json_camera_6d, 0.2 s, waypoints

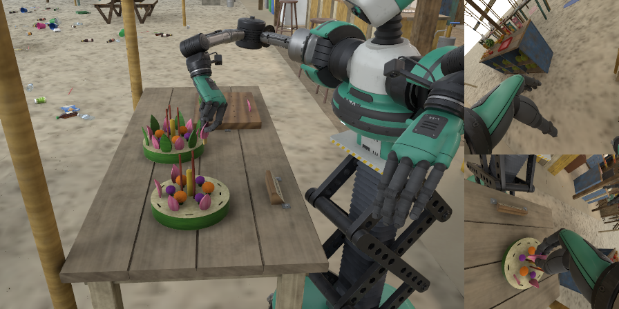R -71 -79 1105, -30 89 34, 78 43 -45, 2, tips 15 38 124, 24 55 125, 6 55 125, -10 42 59, -22 40 54. L 258 66 604, 1 89 45, 73 -31 61, 96, tips 15 12 123, 21 -106 124, 4 -106 125, -13 -107 122, -28 -104 102. Base. Camera 612, 0 -89 -45
{"right": {"position": [-0.071, -0.079, 1.105], "rotation": [0.552, -0.132, 0.823, 0.779, 0.435, -0.452], "gripper": 0.002, "thumb": [0.015, 0.038, 0.124], "index": [0.024, 0.055, 0.125], "middle": [0.006, 0.055, 0.125], "ring": [-0.010, 0.042, 0.059], "little": [-0.022, 0.040, 0.054]}, "left": {"position": [0.258, 0.066, 0.604], "rotation": [-0.687, -0.324, 0.651, 0.727, -0.312, 0.612], "gripper": 0.096, "thumb": [0.015, 0.012, 0.123], "index": [0.021, -0.106, 0.124], "middle": [0.004, -0.106, 0.125], "ring": [-0.013, -0.107, 0.122], "little": [-0.028, -0.104, 0.102]}, "base": [0.000, 0.000, 0.000]}

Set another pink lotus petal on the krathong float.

{"right": {"position": [-0.061, -0.069, 1.090], "rotation": [0.413, -0.169, 0.895, 0.867, 0.373, -0.330], "gripper": 0.000, "thumb": [0.016, 0.042, 0.123], "index": [0.023, 0.053, 0.124], "middle": [0.006, 0.052, 0.124], "ring": [-0.010, 0.042, 0.059], "little": [-0.021, 0.040, 0.054]}, "left": {"position": [0.258, 0.066, 0.603], "rotation": [-0.687, -0.324, 0.650, 0.727, -0.312, 0.612], "gripper": 0.096, "thumb": [0.015, 0.012, 0.123], "index": [0.021, -0.106, 0.124], "middle": [0.004, -0.106, 0.125], "ring": [-0.013, -0.107, 0.122], "little": [-0.028, -0.104, 0.102]}, "base": [0.000, 0.000, 0.000]}
